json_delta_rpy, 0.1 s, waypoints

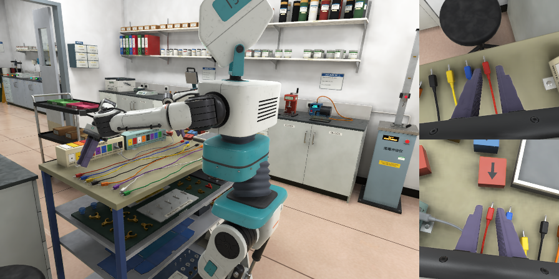R 599 -321 53, 6 -50 -87, -99 -11 0, 24. L 600 309 53, 6 49 -87, 99 -10 0, 25. Base. Camera -395 849 471, 53 -80 -28, -82 -56 4

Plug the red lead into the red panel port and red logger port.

{"right": {"position": {"x": -2.5, "y": -1.3, "z": -4.1}, "rotation": {"roll": -0.1, "pitch": 0.0, "yaw": -3.5}}, "left": {"position": {"x": -2.5, "y": 9.1, "z": -4.3}, "rotation": {"roll": 0.2, "pitch": 0.3, "yaw": 3.6}}}
